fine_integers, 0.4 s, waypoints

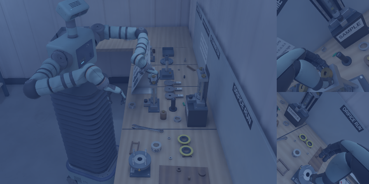R 470 -349 382, 0 0 -100, 94 35 0, 40, tips 12 13 104, 20 65 105, 5 66 105. L 497 115 228, 0 0 -100, -80 -59 0, 19, tips 13 -22 105, 20 -54 106, 5 -55 105. Base. Camera 1005 -1256 1148, -34 75 -56, 92 39 -4
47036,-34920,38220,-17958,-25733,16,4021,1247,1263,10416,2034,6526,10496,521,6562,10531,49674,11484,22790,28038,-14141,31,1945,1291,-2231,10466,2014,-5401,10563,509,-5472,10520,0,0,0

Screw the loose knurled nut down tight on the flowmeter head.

47037,-34965,38208,-17964,-25740,30,4045,1203,1103,10412,2111,6557,10491,524,6549,10530,49658,11436,22824,22765,-21562,-44,445,1396,-3718,10027,1928,-4513,10368,488,-4872,10212,-6,-39,-5
